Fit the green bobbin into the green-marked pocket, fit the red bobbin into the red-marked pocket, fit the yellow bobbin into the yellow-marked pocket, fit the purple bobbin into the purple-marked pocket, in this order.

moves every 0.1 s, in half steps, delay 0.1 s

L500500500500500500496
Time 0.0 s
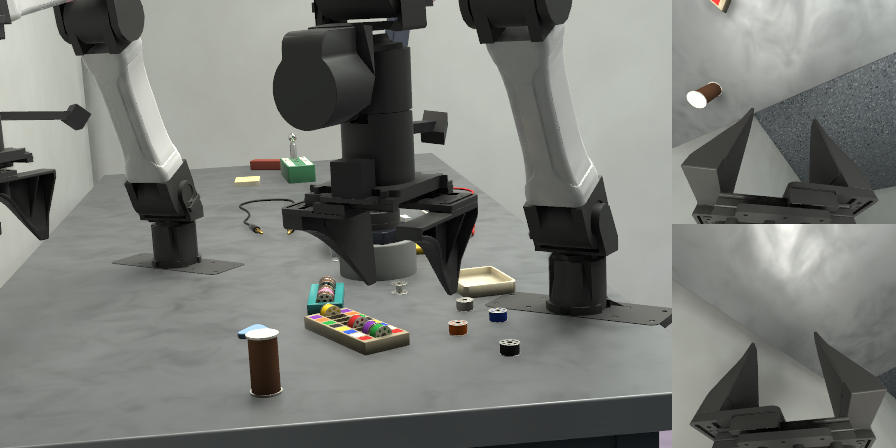C511 R405562554501600500583499444075 L509563479499600501582501443075

L500500507498518501500
L499498520497546502492
L498498537495580503500
L496496558493608504492
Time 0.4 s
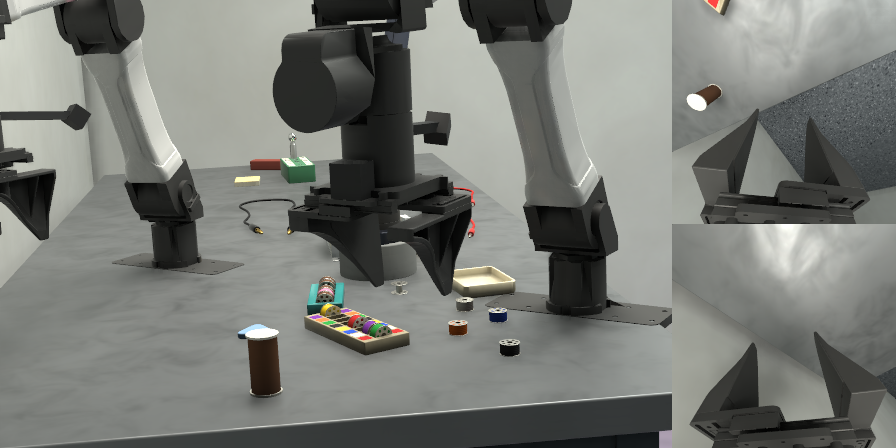C511 R405562554501600500583499444075 L509564481500600502577501436063

L490490572492626506500
L488490575490632507493
L489496577490634507500
L489506577492632506492
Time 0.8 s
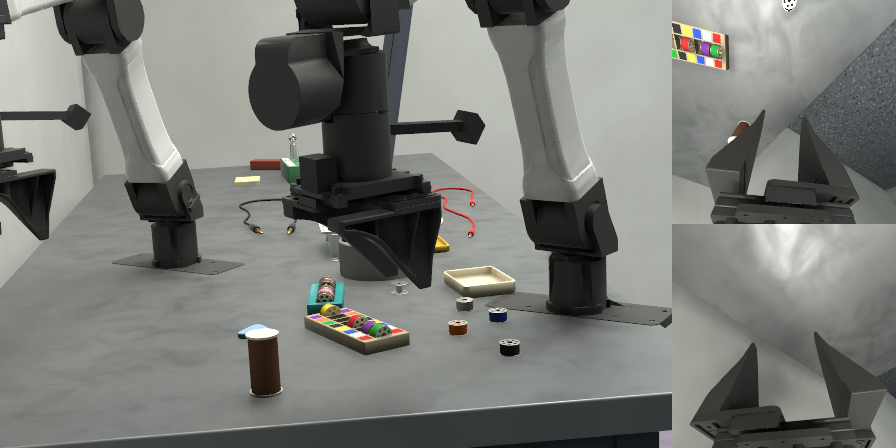C511 R405562554501600500583499444075 L508564492499600501536501407048

L491512576493630504500
L488516573493628504492
L487518571492628506500
L489522570492628506500
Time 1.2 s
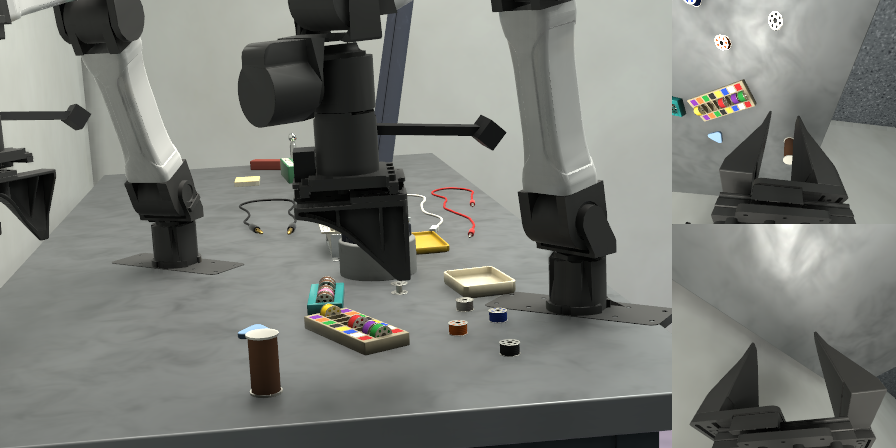C511 R405562554501600500583499444075 L507566505499600502483502402032

L489524574491626504500
L489526574491624504500
L490526572493614504500
L491524566493600504497
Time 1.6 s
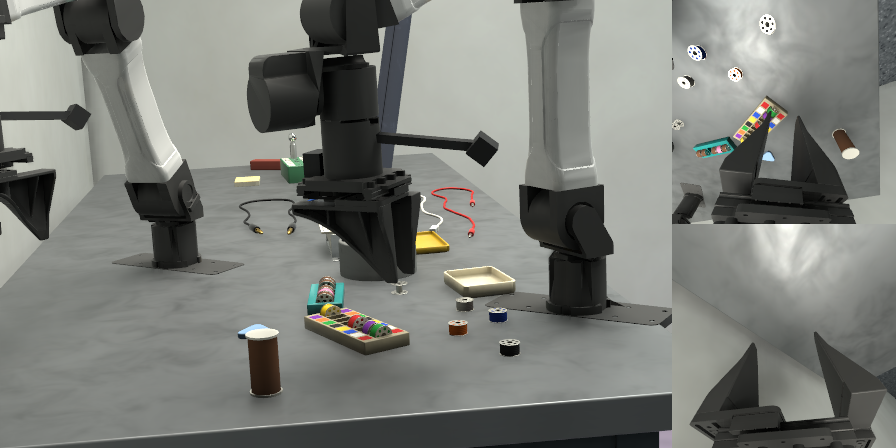C511 R405562554501600500583499444075 L507570517500600502435501424032

L493520550495580503497
L496514537495558503500
L497510521
L498504508495520503500
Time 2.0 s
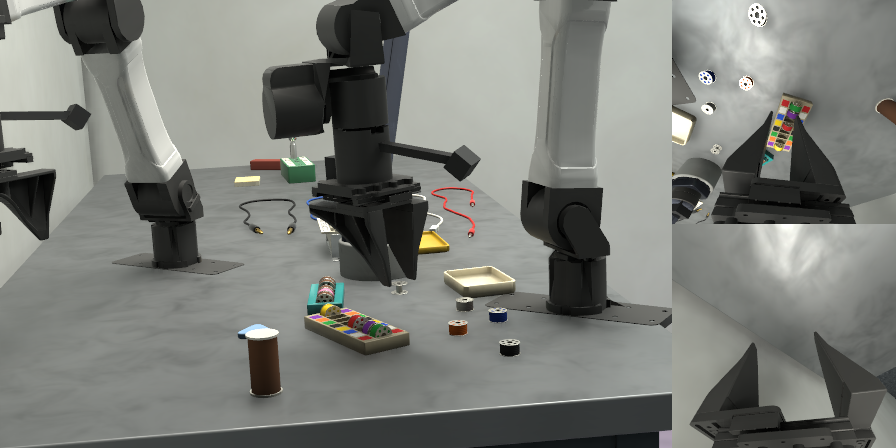C511 R405562554501600500583499444075 L507573524500600501415501447029

hold
hold
L496502493
L480520484496504505500
L465542473496506508500
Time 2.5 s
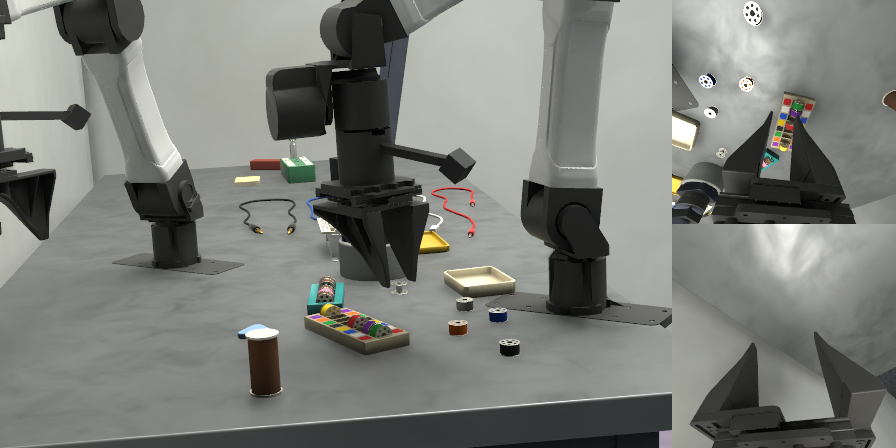C511 R405562554501600500583499444075 L507573524500600501413500451029

L460556469496506508500
L464566471
L477562477497506502500
L489550483498504501500
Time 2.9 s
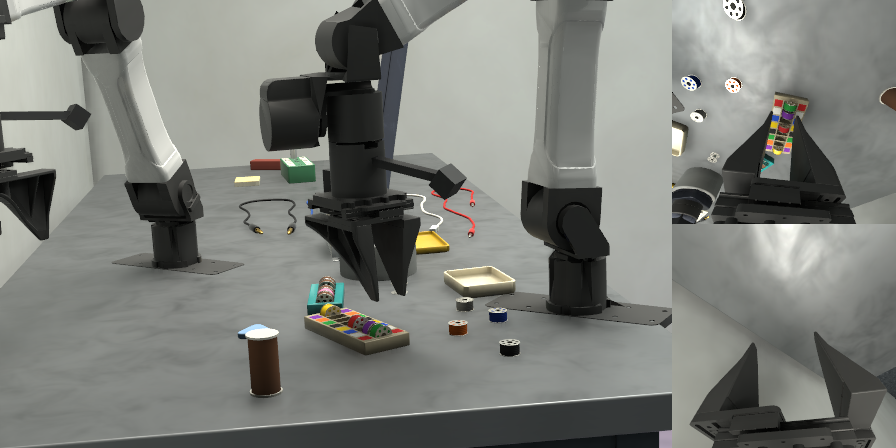C511 R405562554501600500583499444075 L503578522498600500413498451029

L498534489497504499500
L503522493498502497500
hold
hold
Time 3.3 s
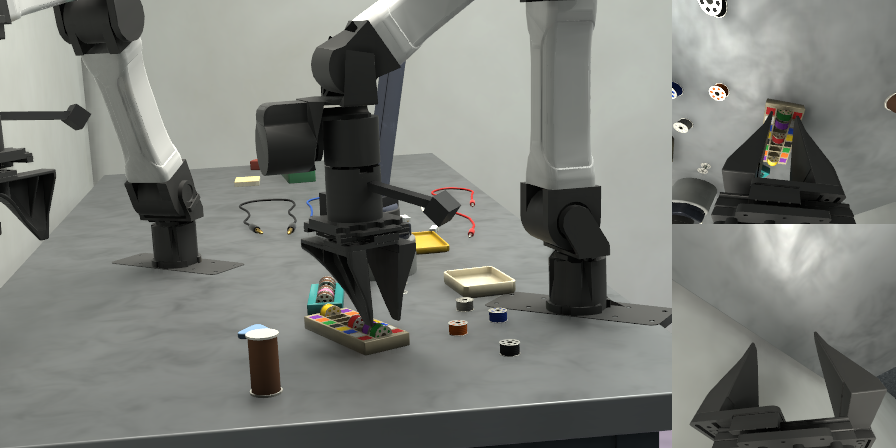C511 R405562554501600500583499444075 L502582521497600500412498452029

L507510496
hold
L505510497
L502516503502500499500
L499524510504500499500
L499528513
L499530513
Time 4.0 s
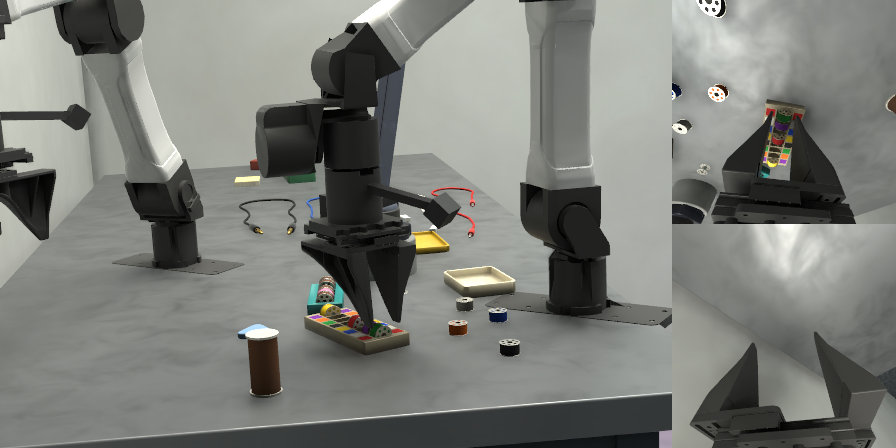C511 R405562554501600500583499444075 L502583521497600500412498453029

L501530512
L501526509503498498500
hold
hold
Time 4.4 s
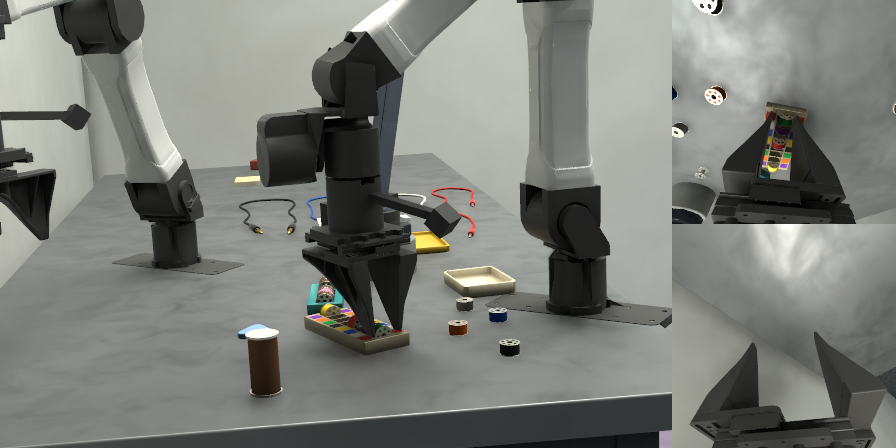C511 R405562554501600500583499444075 L503585522498600501412498453029

hold
L492508506503500501500
L484504506502500503500
L482504505
hold
hold
L482506505502500503492
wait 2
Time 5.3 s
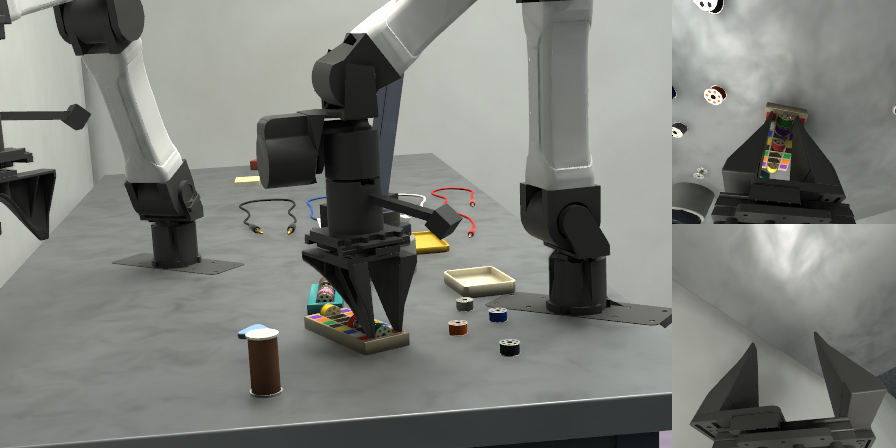C511 R405562554501600500583499444075 L502585522497600500412498452021

hold
L484506506501502502495
hold
hold
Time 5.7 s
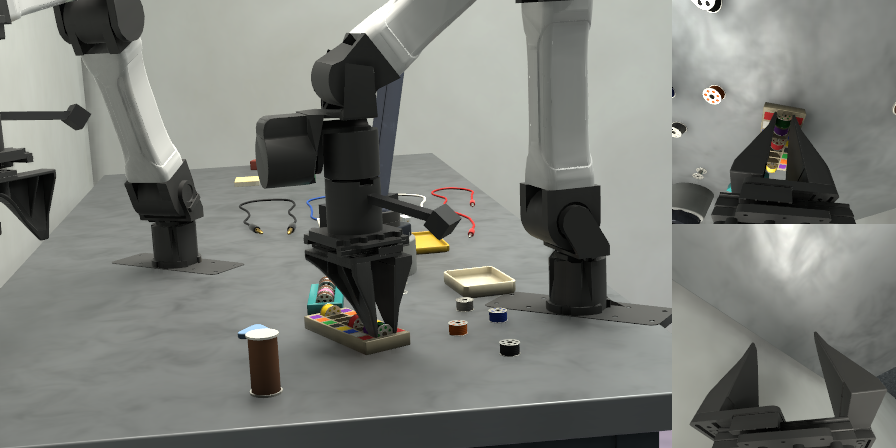C511 R405562554501600500583499444075 L502585522497600500412498452019

hold
L484504506504500502511
hold
hold
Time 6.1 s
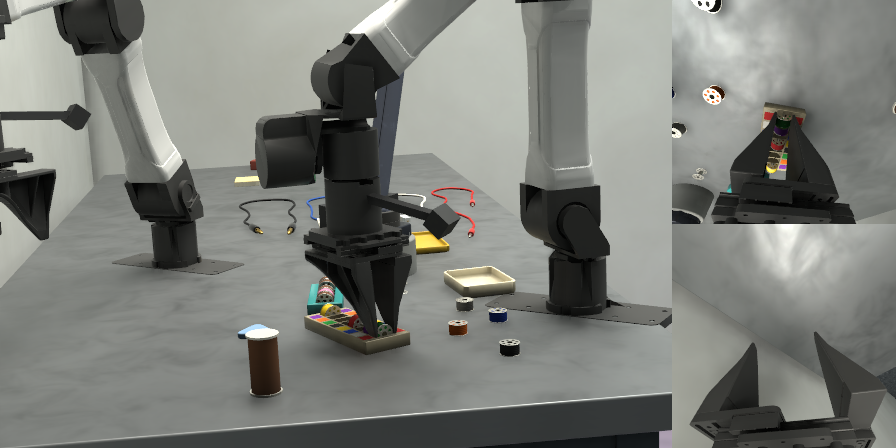C511 R405562554501600500583499444075 L502585522497600500412498452031

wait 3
L496492508502500503500
L499480510502498503500
L499474510
L498472511
L496472508
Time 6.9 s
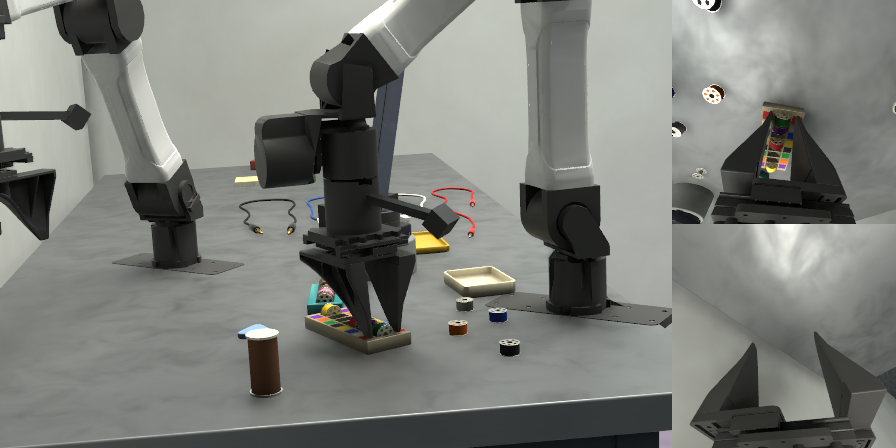C511 R405562554501600500583499444075 L502584522498600500412499452030

L492476506500500507500
L491482504
hold
L493488504501500504500
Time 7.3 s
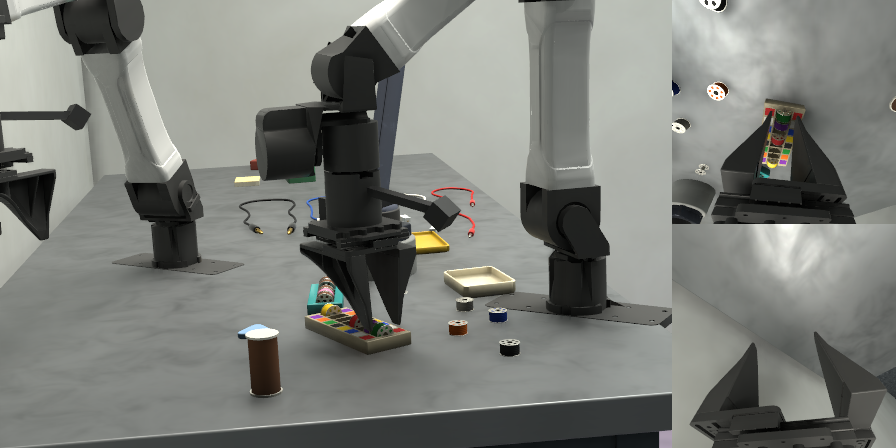C511 R405562554501600500583499444075 L502583522497600500412498452030

hold
L494492506
L500506507503498501500
L505522511503498498500
L507528510
L508532509
L508530509
L506524508
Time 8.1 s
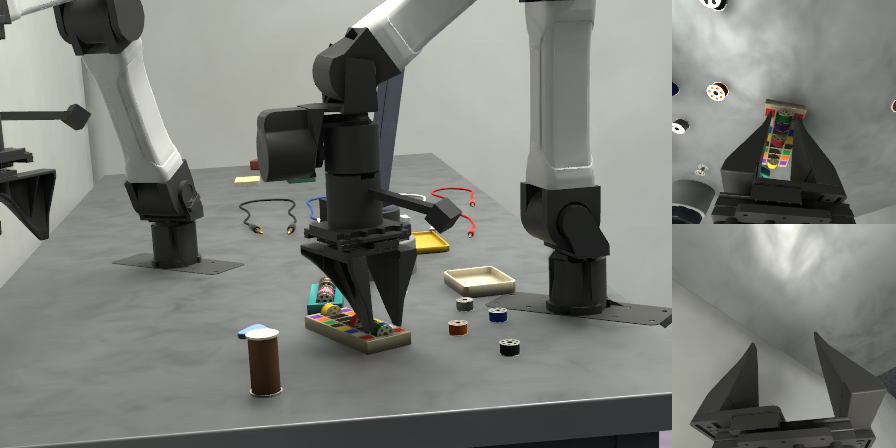C511 R405562554501600500583499444075 L503585523498600500413498452030

L500518507503500498500
hold
hold
L491512504503500501500
L484506501502500503500
L482504495502498503500
L482504491502496503500
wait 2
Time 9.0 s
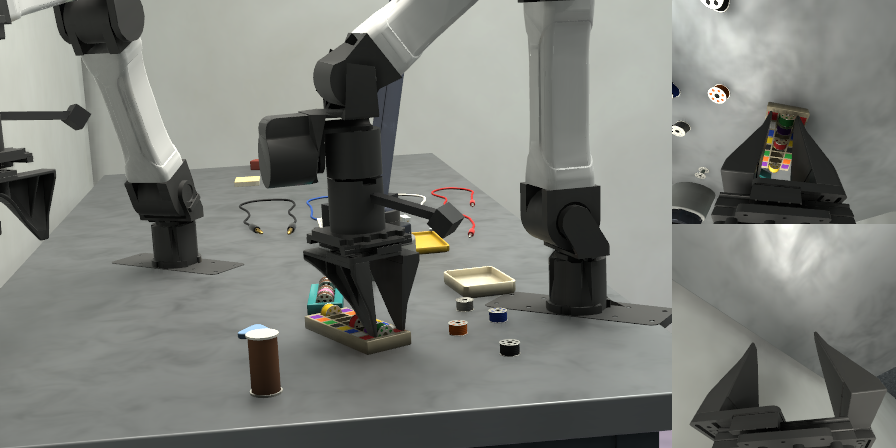C511 R405562554501600500583499444075 L503585522498600501413499451030

L482504495
hold
L486504497501496504490
hold
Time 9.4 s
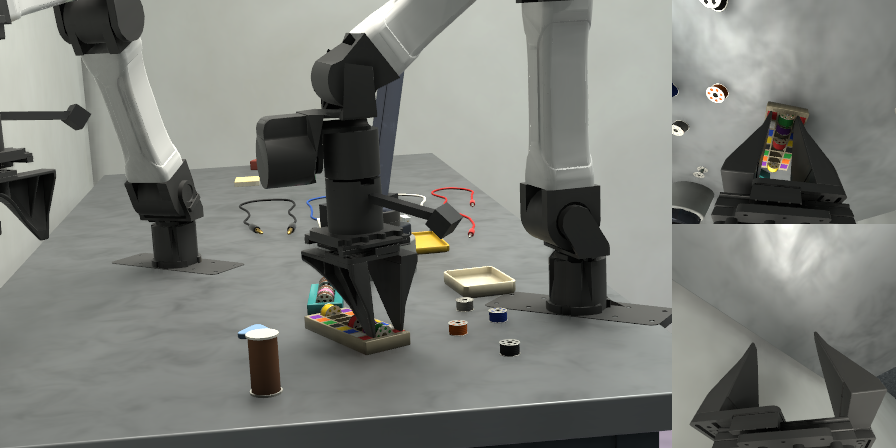C511 R405562554501600500583499444075 L503585522498600501413498451022

hold
hold
L489504498502498503494
hold
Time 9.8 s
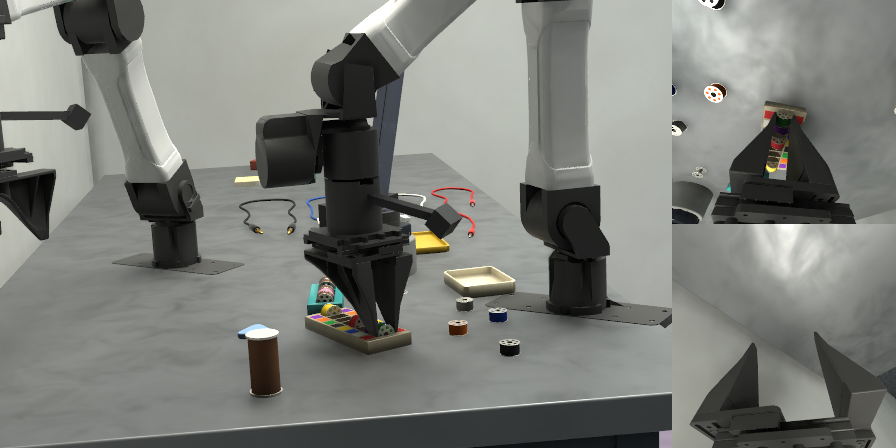C511 R405562554501600500583499444075 L502585522497600500413498450020

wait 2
L497494499503498498500
L504484499504496495500
L507466503505498497500
L504452507506498501500
L499448510510500508500
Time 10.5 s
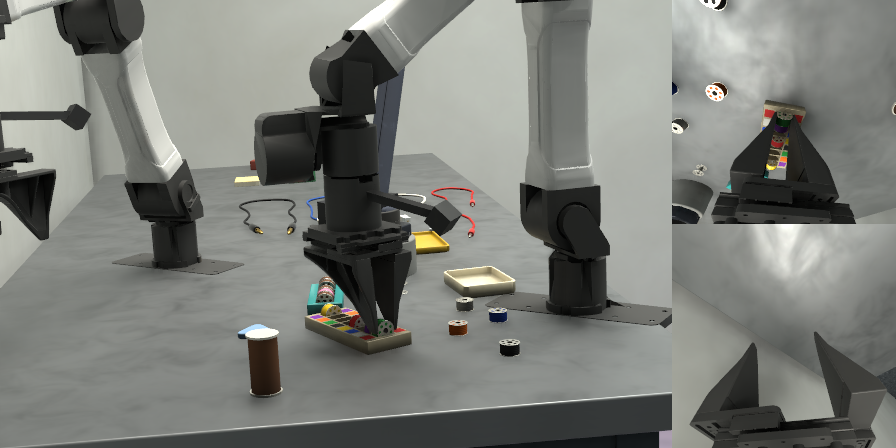C511 R405562554501600500583499444075 L503583522499600501413499450020

L491448518516500513500
L468460543521496517500
L447476569524494518500
L432490589524496518500
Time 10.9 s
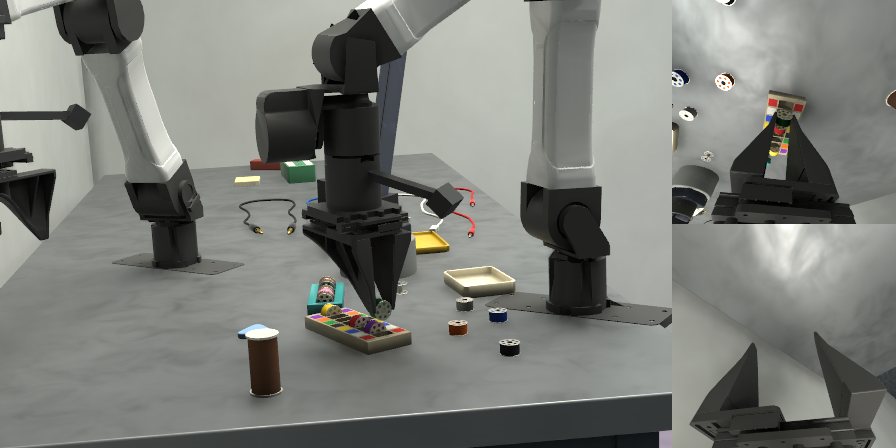C511 R405562554501600500583499444075 L501578525494600506414498449020

L428502598523498516500
L444518585517500511500
L463530563509498503500
L478534536503498501500
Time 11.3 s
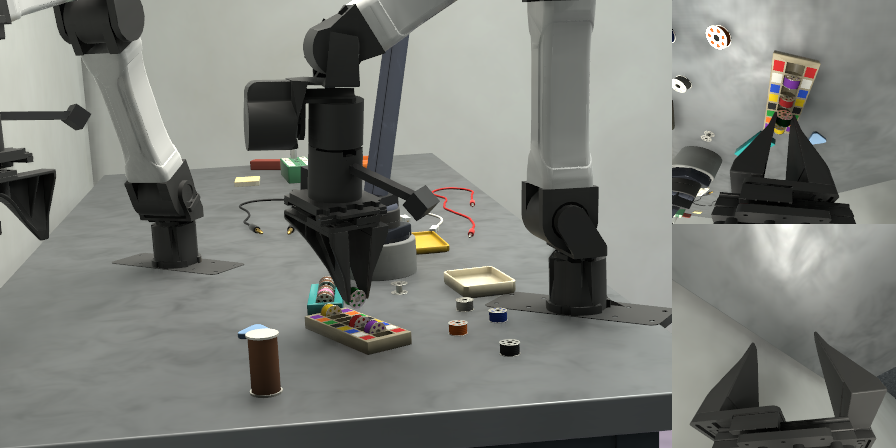C511 R405562554501600500583499444075 L494579536490598514413498451020

L489532517499498498500
L499528506498498497500
hold
L506518501
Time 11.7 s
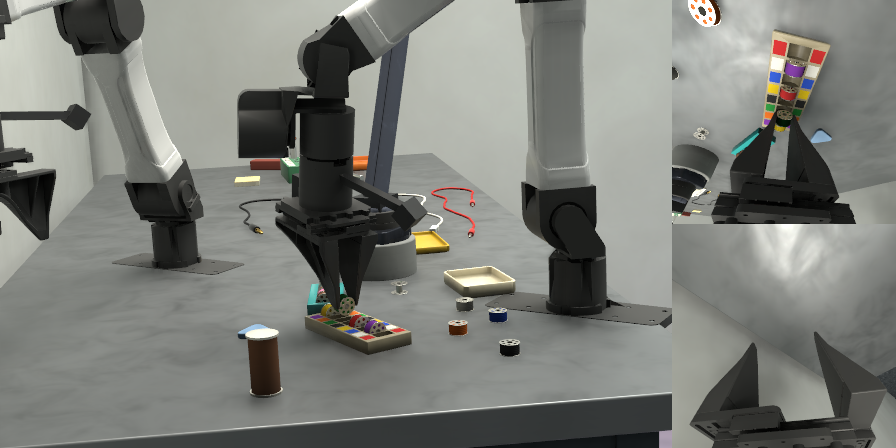C511 R405562554501600500583499444075 L493582538490598514413498451020

hold
L506512501498500497500
hold
L503510501
L498508504502500499500
L492504506504500502500
L493508504506500501500
L499512503503500498500
L503516501503500493500
L508518497502500492500
L510508493497500492500
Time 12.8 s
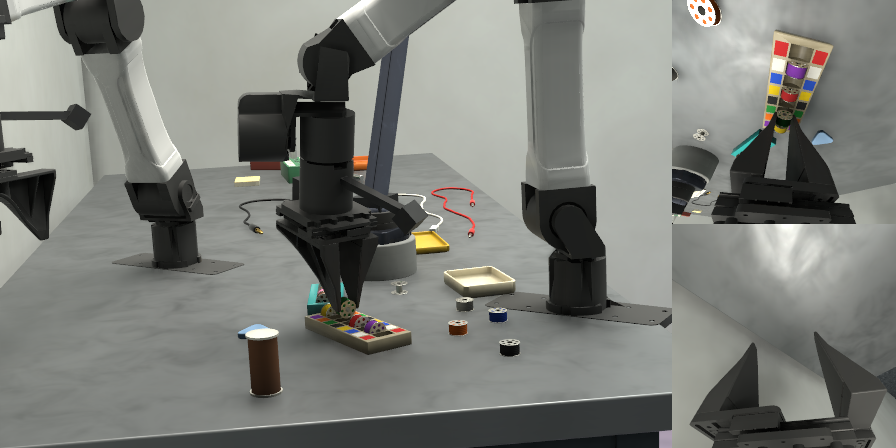C511 R405562554501600500583499444075 L493582538490598515413499451020

L509494489493500497500
L508490490
L507492493
L510502493497500495500
L511510495497500492500
L509514499499500491500
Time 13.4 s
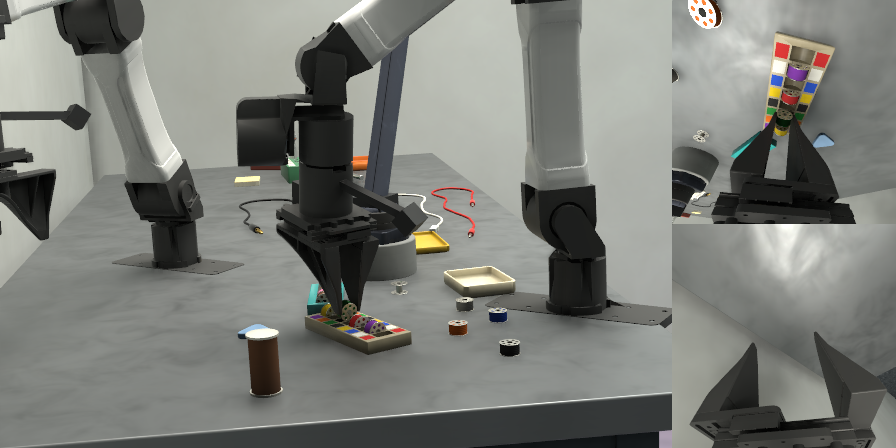C511 R405562554501600500583499444075 L494583538492599514413499451020

L506516501502500492500
hold
L506514501
hold
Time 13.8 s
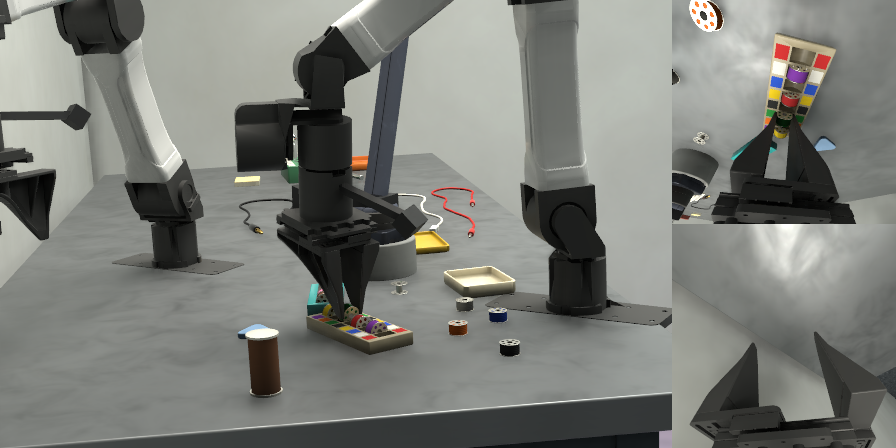C511 R405562554501600500583499444075 L494584538494599514413501451020

hold
L502512496489500498500
L501516494482498498500
L501520494
L503522498486500497500
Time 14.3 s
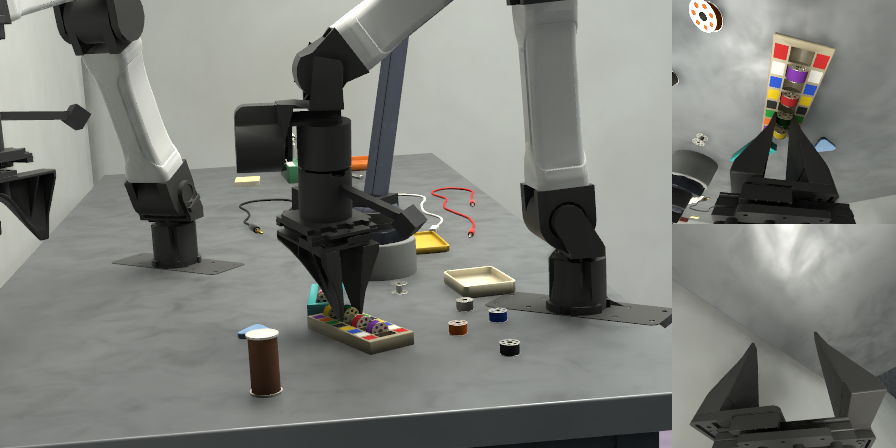C511 R405562554501600500583499444075 L494584538493599511413500451020

L505522497
L505518497
L501506497497498499500
L495496496498500504510
